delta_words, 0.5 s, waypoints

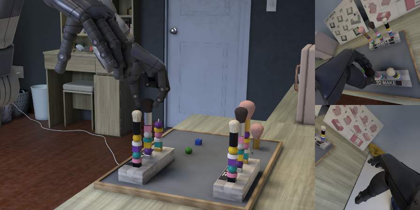R -102 100 703, 0 100 0, 92 0 -38, 96, tips 15 -12 123, 21 106 124, 4 106 125, -13 107 122, -28 104 102. L -21 220 1016, 0 100 0, -100 0 -3, 22, tips 15 -27 125, 24 -64 126, 6 -64 126, -10 -40 66, -21 -39 60. Base. Camera 1198, 0 22 98, 100 -1 0

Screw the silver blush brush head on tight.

R right 0 L near 1 cw 14 close 17t501487497i499506498m500504497r500500494l501499495 B500500500
